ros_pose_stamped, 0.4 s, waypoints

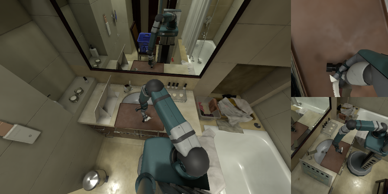R 383 230 832, -66 -43 -61, 51 34 -79, 0, tips 13 66 117, 22 55 123, 4 52 123. Base. Head 8 55. Camera 11 184 1755, 57 8 -82, 14 -99 0
pose: {position: {x: 0.3829, y: 0.2302, z: 0.8318}, orientation: {x: -0.426, y: -0.790, z: 0.387, w: 0.209}}
gripper: {position: 0.0000}
thumb: {thumb_x: 0.0133, thumb_y: 0.0659, thumb_z: 0.1169}
index: {index_x: 0.0218, index_y: 0.0551, index_z: 0.1231}
middle: {middle_x: 0.0038, middle_y: 0.0520, middle_z: 0.1231}
base: {forward: 0.0000, left: 0.0000, turn_left: 0.000}
head: {pan: 0.140, tilt: 0.959}

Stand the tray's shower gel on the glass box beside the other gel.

pose: {position: {x: 0.3780, y: 0.2218, z: 0.8293}, orientation: {x: -0.424, y: -0.784, z: 0.398, w: 0.217}}
thumb: {thumb_x: 0.0186, thumb_y: 0.0787, thumb_z: 0.1083}
index: {index_x: 0.0196, index_y: 0.0406, index_z: 0.1168}
middle: {middle_x: 0.0042, middle_y: 0.0494, middle_z: 0.1211}
head: {pan: 0.140, tilt: 0.957}
